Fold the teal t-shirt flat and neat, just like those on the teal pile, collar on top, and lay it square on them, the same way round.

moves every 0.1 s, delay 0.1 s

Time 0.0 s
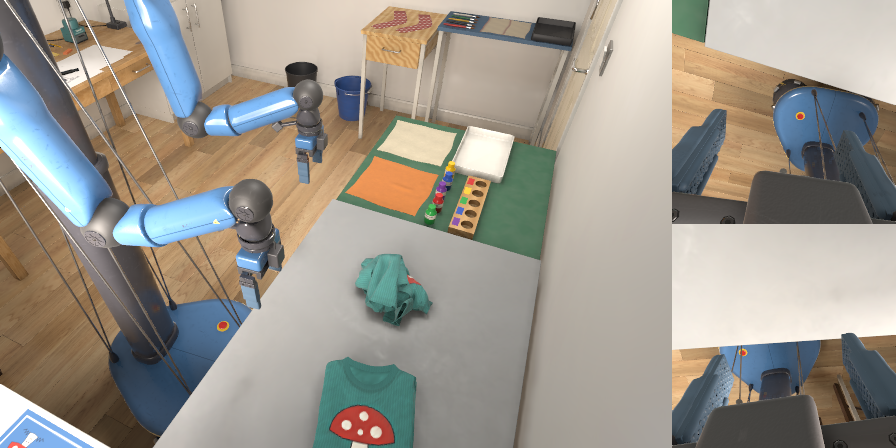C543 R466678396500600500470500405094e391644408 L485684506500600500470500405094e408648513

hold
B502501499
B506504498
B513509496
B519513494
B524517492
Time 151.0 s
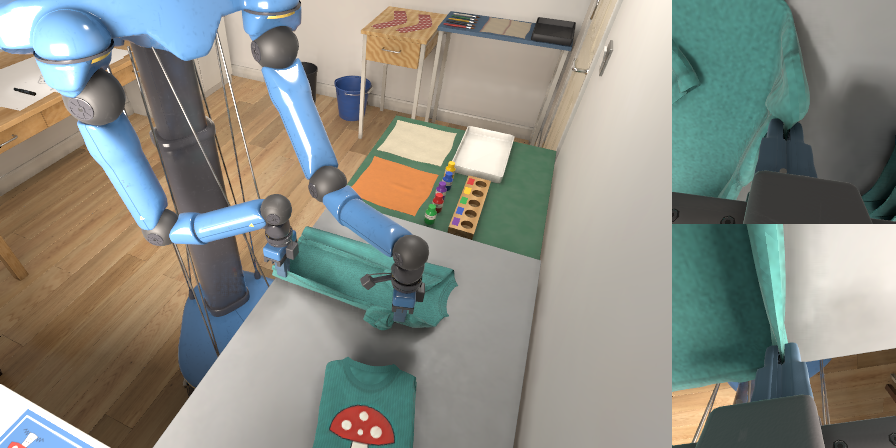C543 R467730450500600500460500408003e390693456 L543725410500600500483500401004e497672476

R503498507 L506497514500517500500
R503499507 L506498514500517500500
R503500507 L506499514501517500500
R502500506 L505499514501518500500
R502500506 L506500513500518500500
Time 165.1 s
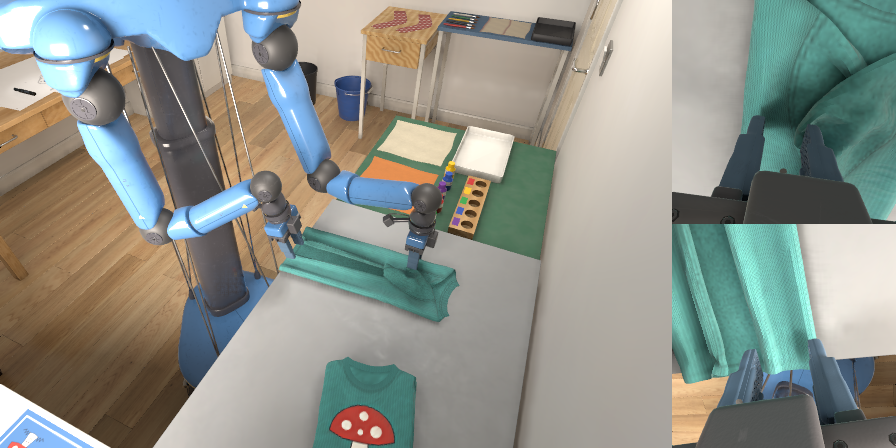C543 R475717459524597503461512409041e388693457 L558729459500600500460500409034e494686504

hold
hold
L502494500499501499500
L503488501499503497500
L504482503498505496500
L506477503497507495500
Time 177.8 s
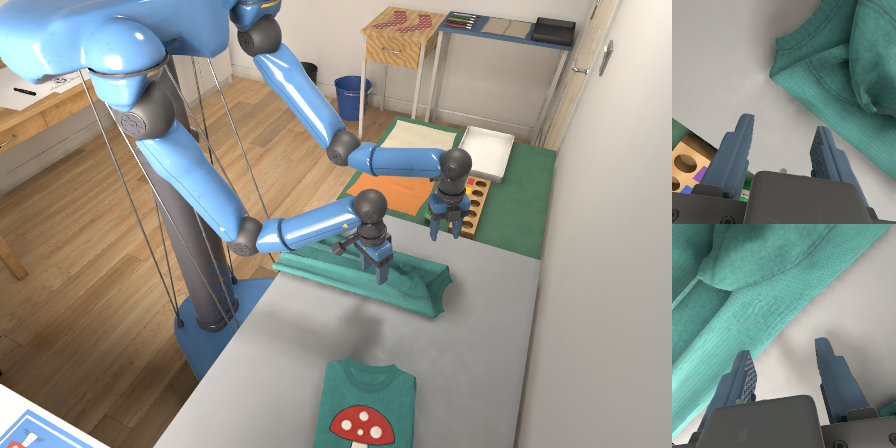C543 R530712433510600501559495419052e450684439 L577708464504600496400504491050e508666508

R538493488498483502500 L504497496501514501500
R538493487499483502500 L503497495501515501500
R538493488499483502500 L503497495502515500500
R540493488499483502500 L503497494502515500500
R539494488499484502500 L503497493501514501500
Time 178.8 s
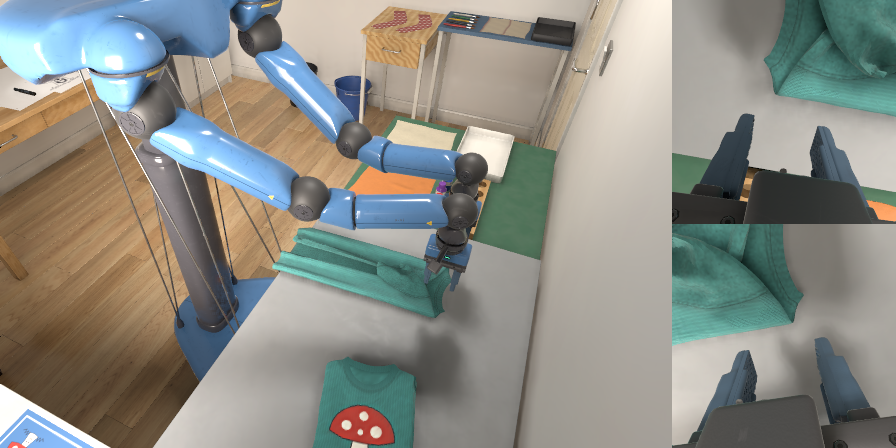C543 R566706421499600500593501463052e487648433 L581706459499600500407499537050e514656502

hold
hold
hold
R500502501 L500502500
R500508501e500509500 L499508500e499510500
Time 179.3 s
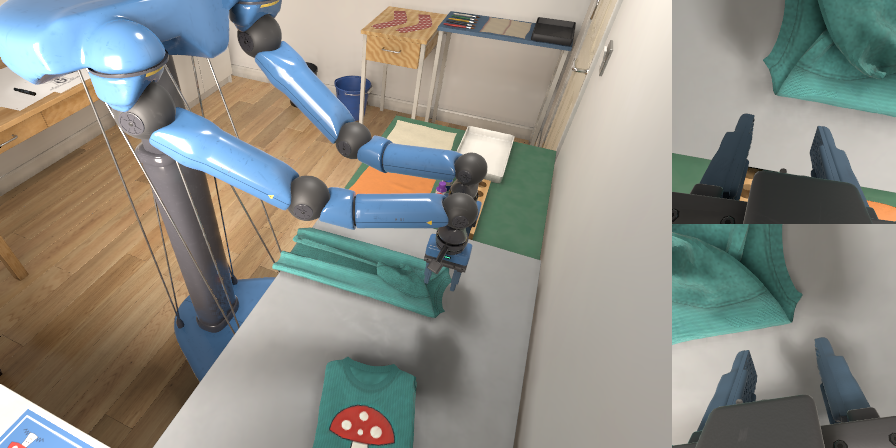C543 R566706421500600500593500463052e487648433 L580706459500600500407500537050e514656502

R500517500e500519500 L499516500e499519500
R500523500e500523500 L500523500e499523500
R500525500e500522500 L501524500e499522500
R500524500e500521500 L500524500e499522500
R499520500e500521500 L500520500e500521500
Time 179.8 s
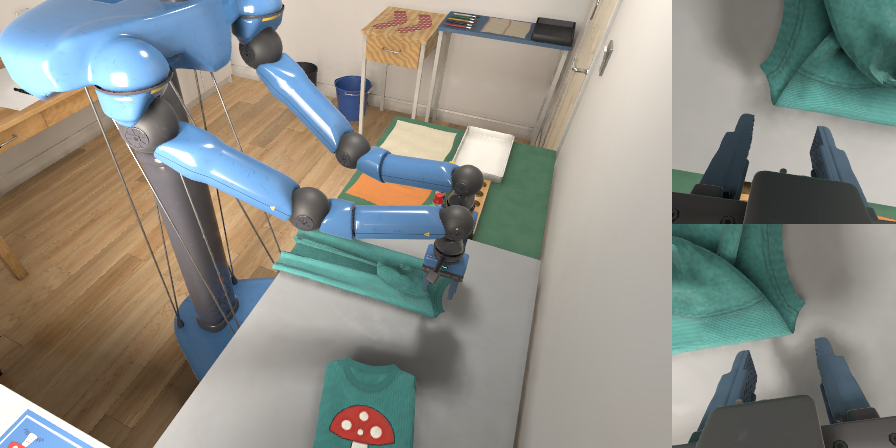C543 R566716422500600500593500463052e487657433 L580716459500600500407500537050e514665502

R499513500e500519500 L500513500e500519500
hold
hold
hold
hold
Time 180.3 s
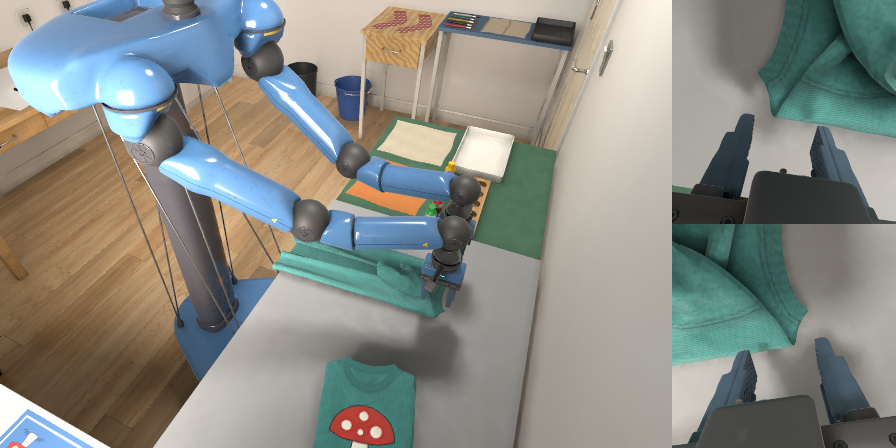C543 R567722422500600500593500463052e487665433 L581722459500600500407500537050e514672502

hold
R500501500 L500501500
R500506500e500506500 L500506500e499507500
R500512500e500513500 L499512500e499514500
R500515500e500517500 L499516500e499518500
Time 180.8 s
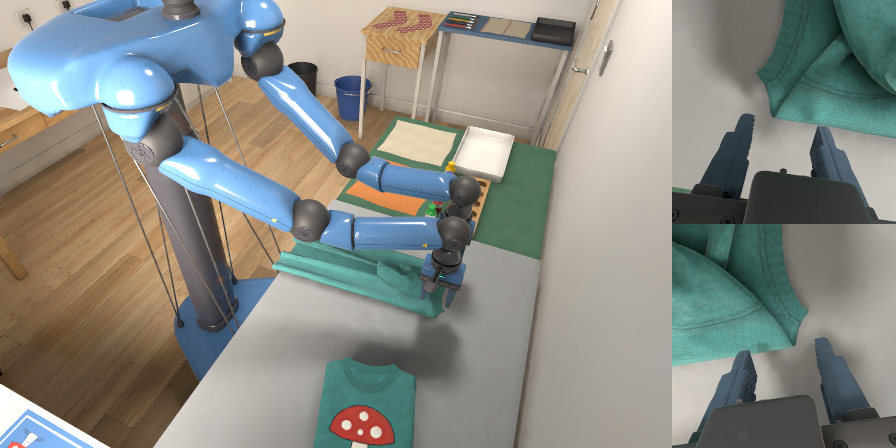C543 R566723422500600500593500463052e487666433 L580723459500600500407500537050e514673502

R500512500e500514500 L500512500e500514500
R500506500 L500505500
L500500500
hold
hold
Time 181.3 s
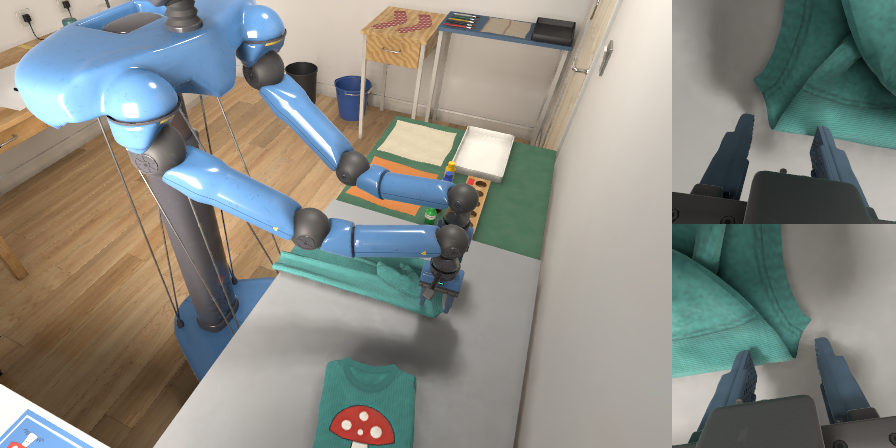C543 R567728422500600500593500463052e487671433 L580728459500600500407500537050e514678502

hold
R501502499 L502503498
R502504498 L503505496500501499500
R503506497 L504506494
R503507498 L503508495
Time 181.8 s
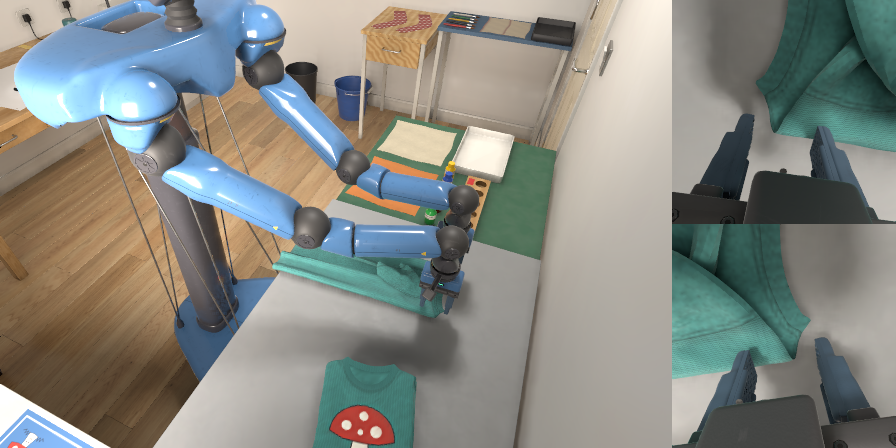C543 R567729421500600500593500463052e488670432 L581729458500600500407500538050e514678502

R502507499 L502508497
R500508500 L501508499
R500508500 L500508500
R500507500 L500507500
R500506500 L500506500
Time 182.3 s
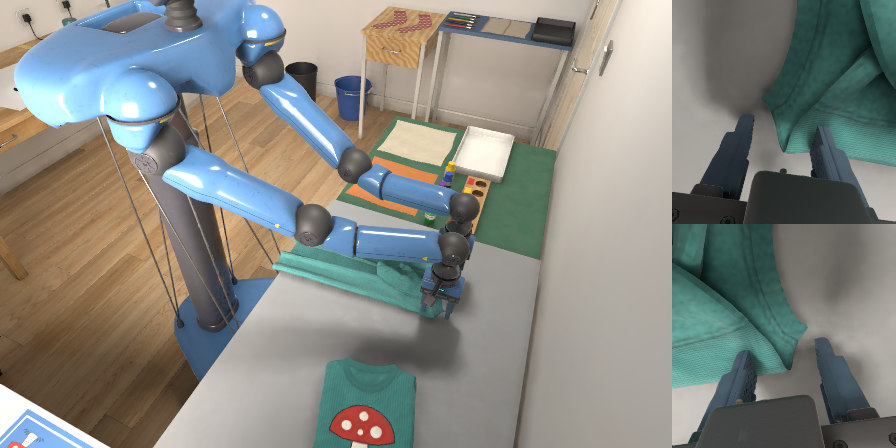C543 R568734421500600500593500463052e489667432 L582734456500600500407500538050e515676500

R500504500 L500504500
hold
hold
R500502500 L499502500
R500503500500500500493 L499503500500500500494
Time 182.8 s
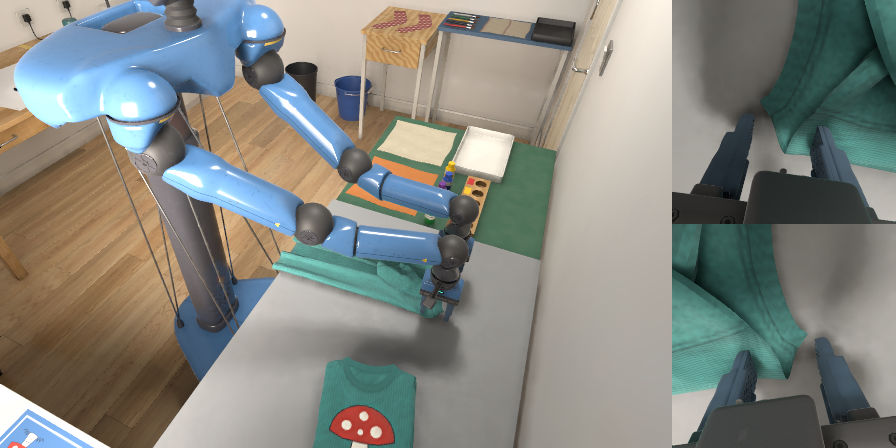C543 R568736421500600500593500463052e489667432 L582736456500600500407500538050e515675500

R498502500 L499503500
R497502501500500500487 L497503501500500500488
R496502501 L496503502
R496502501500500500489 L496502502500500500482
R497502502 L497502501
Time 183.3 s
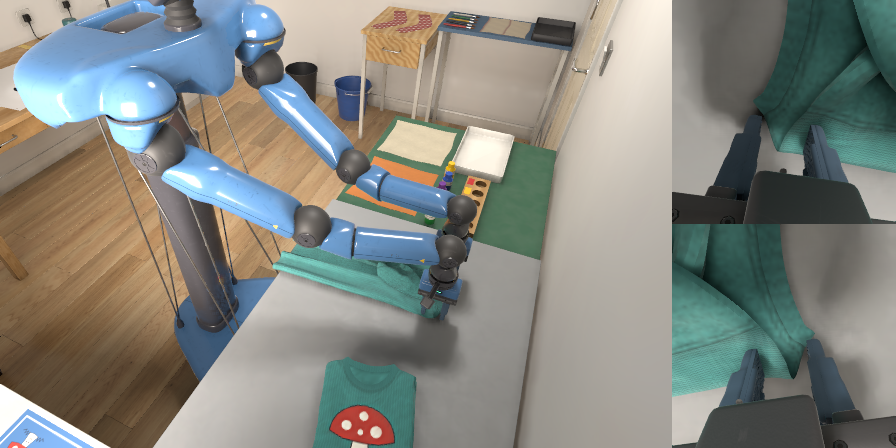C543 R566736421500600500593500463032e488669432 L581736457500600500407500538032e515677501

R497502502500500500494 L497503501500500500494
R496502501 L497503501
R496502501500500500493 L496502502500500500493
R496502502 L496503502
R497502502500500500494 L497503501500500500494
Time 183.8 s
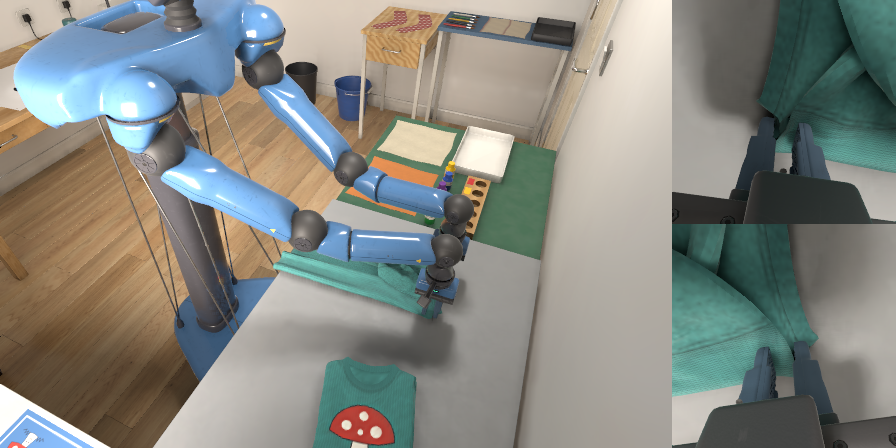C543 R565736422500600500593500463019e486673433 L579736457500600500407500538018e513679502

R497502501 L496503502
R496502501500500500495 L496503502500500500496
R496502502 L496502502
R496502502500500500497 L497503501500500500497
L498503501
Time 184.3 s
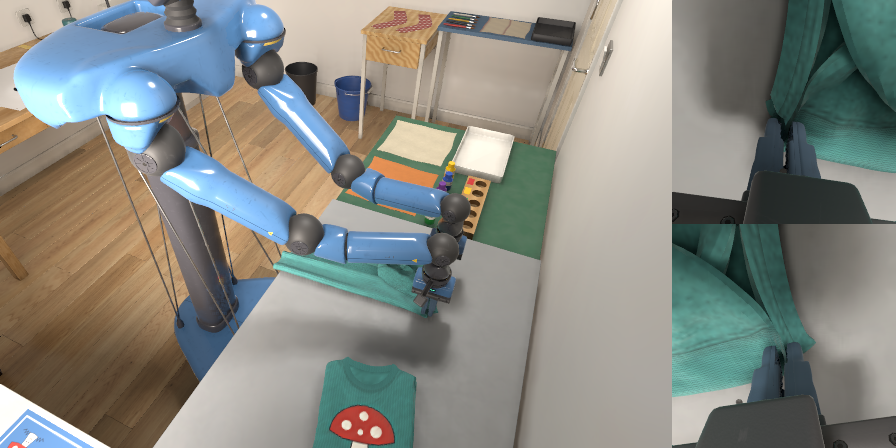C543 R563736422501600500593499463003e484676433 L578736458501600500407501538004e511682503

R499502500500500501505 L499503501500500501504
hold
R500502500500500500495 L499503501500500500495
hold
hold
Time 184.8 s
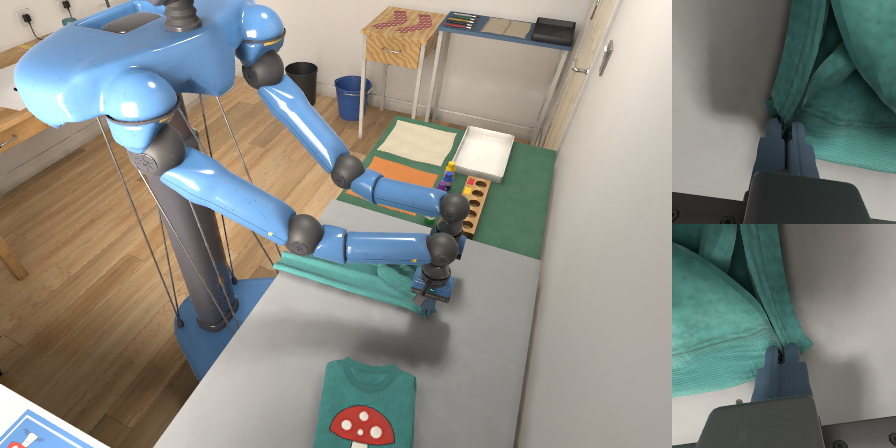C543 R563736423501600500593499462007e483677433 L577736458501600499407501538006e511682503

hold
L500503500
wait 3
R498499501500500499500 L498500501500500499500
R495496502499500498500 L496496502499500498500
R492492503498500497500 L493491503499500496500
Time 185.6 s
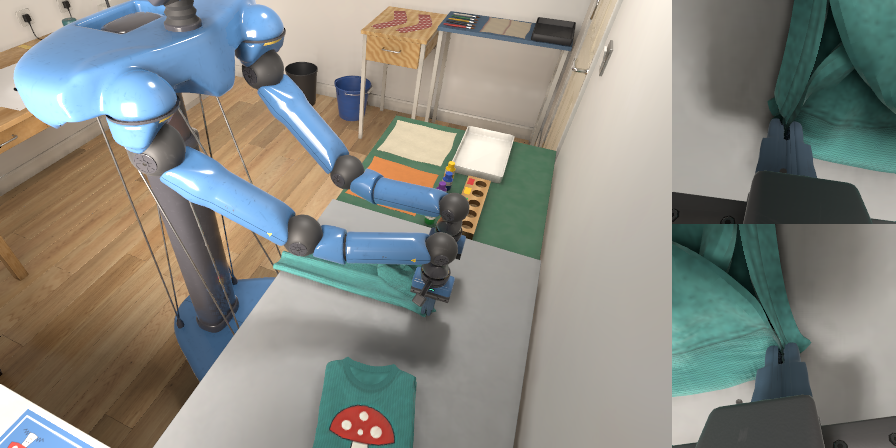C543 R563735423501600500593499462003e483678434 L577736458501600499407501538003e510683503

R491487504498500495500 L490487504498500495500
R490485505498500494500 L489486505498500495500
R490486504498500495500 L490486505498500495500
R492489503498500496500 L493489504498500496500
R494492502498500497500 L495493502499500497500
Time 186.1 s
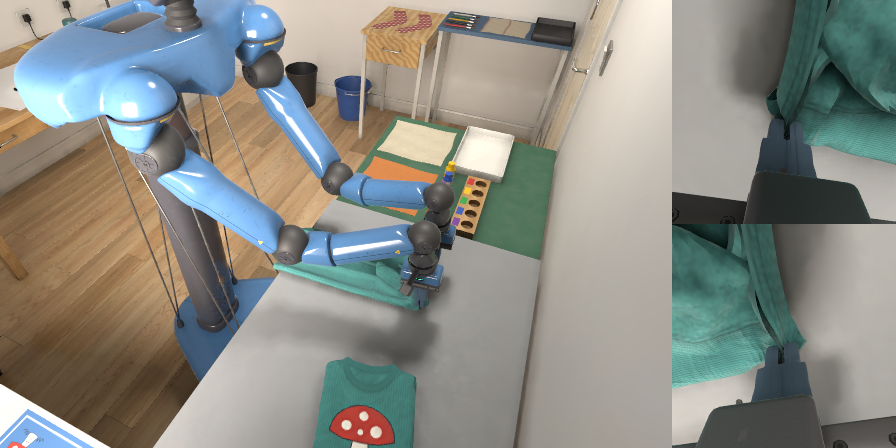C543 R558729425510599497592489463003e474688436 L572729460510599496408511538003e503692507

L498496501
hold
hold
hold
R498494501499500498500 L497495501499500498500
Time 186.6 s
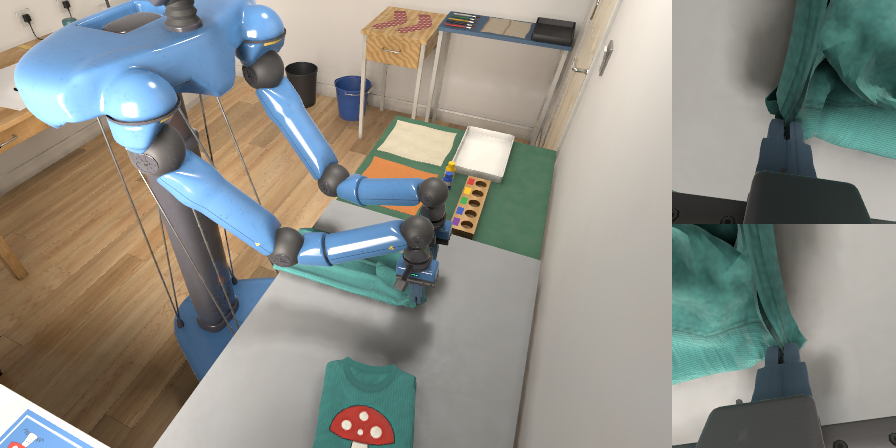C543 R556727425513599495592486463003e472691437 L571727461513599495408514538003e501694508

R495488502499500496500 L495489502498500496500
R491483503498500495500 L491483504498500495500
R489479504497500493500 L488479505498500493500
R487479505496500492500 L487478505497500492500
R486479506496500492500 L487479505496500492500
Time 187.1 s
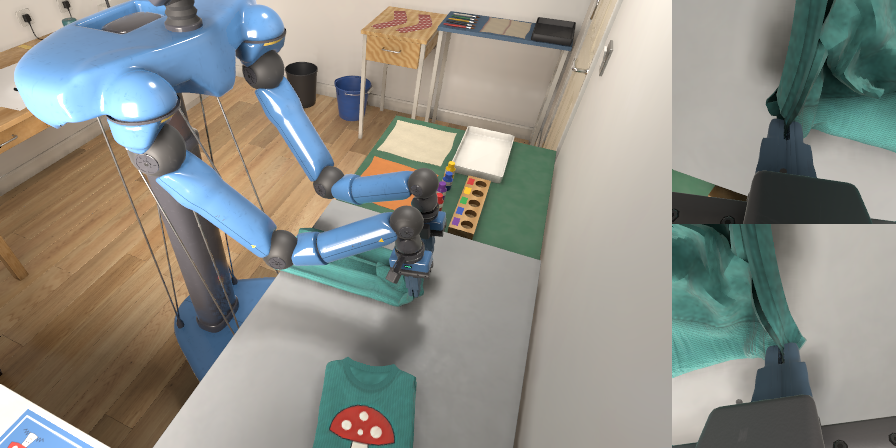C543 R553720426521597492590477463003e468695438 L567720462521597492410523537003e497697510

R486480506496500491500 L486480506496500491500
R486481506496500491500 L486481507496500490500
R487485505497500492500 L488485505497500492500
R490490504498500494500 L491490504498500494500
R496495501 L495495502
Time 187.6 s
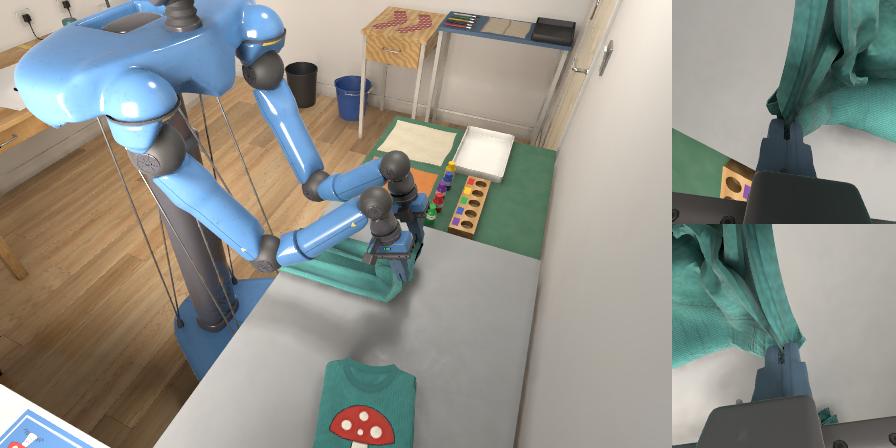C543 R545709430537592486585460466003e458702441 L560710465537592485415540535003e488704514

hold
R500500500
hold
hold
hold
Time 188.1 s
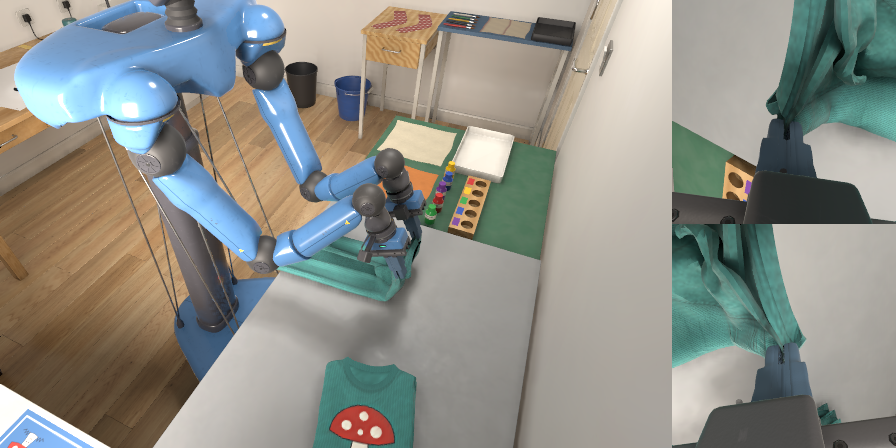C543 R544708430539591485584458466003e457703442 L559708466539591484416542535003e487705515

R500500500
B496500500
B487500500
B473499500
B459499500
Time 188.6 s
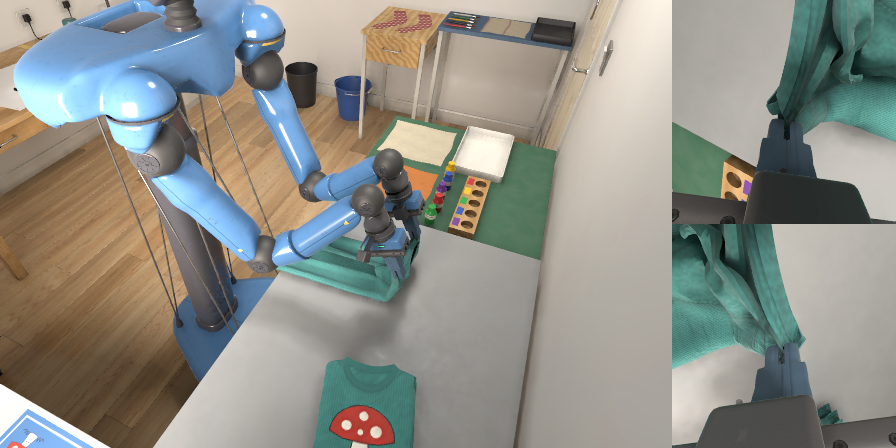C543 R543709431539591485584459466003e455703443 L557709466539591484416542535003e485705516

B448499500
B442498500
B441498500
B444498500
B450499500
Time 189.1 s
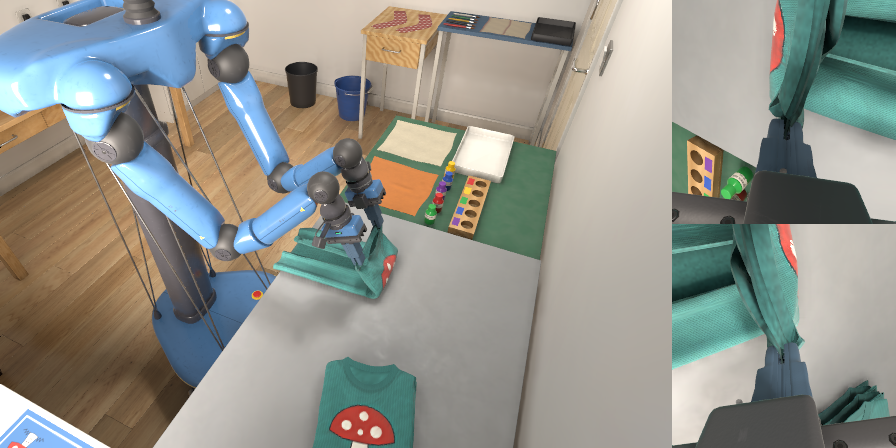C543 R515708442539591485584458466003e429703453 L530708477539590484416543535003e458705526

B459499500
B470499500
R502501499 B483500500
hold
hold
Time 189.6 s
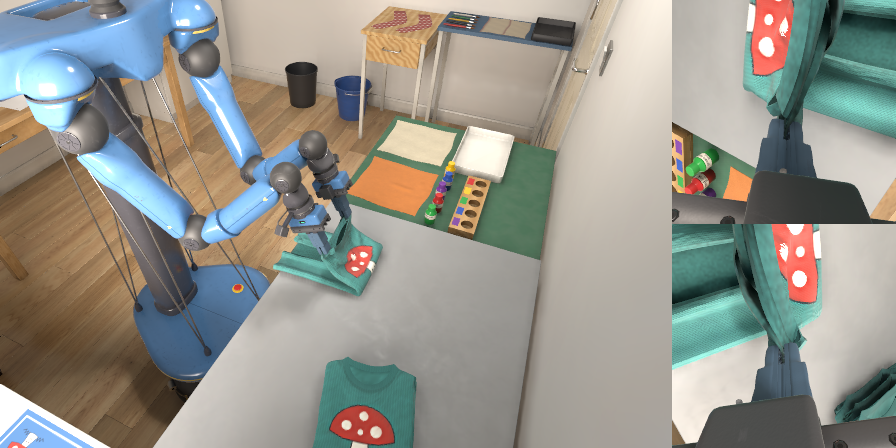C543 R496708450540591485584458466003e409703461 L510708485540590484416543534003e439705534

hold
hold
hold
hold
hold
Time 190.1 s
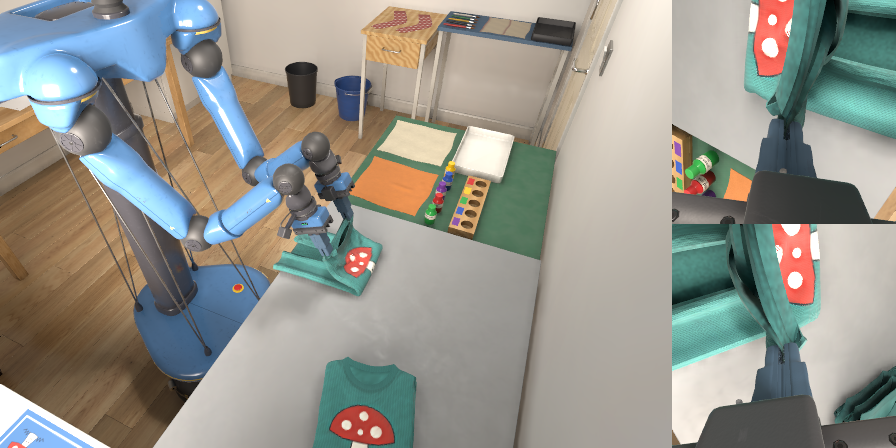C543 R497708449539591485584458466003e410703461 L512709485539591484416542535003e440705534

hold
hold
hold
hold
hold
